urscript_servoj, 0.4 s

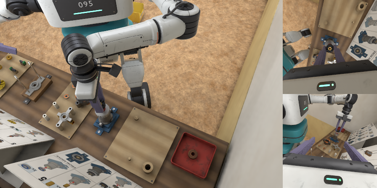R joints -21 59 53 118 -42 91 -57, 304 -285 223, 20 91 -36, 98 -17 11, 128. L joints 102 11 -85 84 -79 98 155, 450 1 132, 0 0 -100, 99 -16 0, 32. Torso joints 255. Camera 842 119 788, -53 3 -85, 14 99 -6
servoj([-0.3671, 1.0354, 0.9297, 2.0673, -0.7295, 1.5825, -0.9939]) # right
rq_move(0) # right
servoj([1.7796, 0.1906, -1.4858, 1.4662, -1.3806, 1.7152, 2.7036]) # left
rq_move(191) # left
set_torso([0.255])

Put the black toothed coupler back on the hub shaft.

servoj([1.7699, 0.1938, -1.4902, 1.4710, -1.3846, 1.7064, 2.7033]) # left
rq_move(254) # left
